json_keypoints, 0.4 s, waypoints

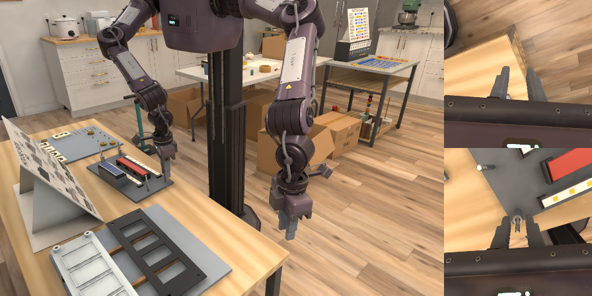R 350 110 50, 1 0 -100, -38 -92 0, 23. L 400 624 116, 0 0 -100, 54 84 0, 26. Base. Camera 913 873 618, -67 -59 -46, -66 76 -1
{"right": {"points": [349.4, 110.2, 170.3, 358.4, 130.0, 50.4, 342.1, 90.3, 50.3]}, "left": {"points": [399.5, 624.1, 236.2, 412.0, 643.2, 116.2, 387.1, 604.7, 116.2]}, "base": [0.0, 0.0, 0.000]}

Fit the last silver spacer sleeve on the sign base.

{"right": {"points": [274.7, 108.9, 227.8, 287.7, 126.3, 107.9, 263.1, 91.2, 107.8]}, "left": {"points": [399.2, 623.0, 236.7, 411.7, 642.2, 116.7, 386.7, 603.8, 116.7]}, "base": [-0.2, -0.2, 0.000]}
